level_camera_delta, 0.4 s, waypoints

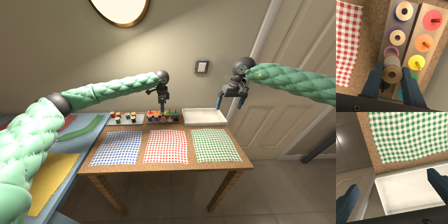R 333 338 519, 0 100 0, -100 0 -4, 110. L -38 420 623, -1 100 0, -5 0 100, 29. Base. Camera 532, 0 58 81, 100 0 0

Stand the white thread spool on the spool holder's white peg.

R500500500500500500500 L542509501500502499494 B500501500
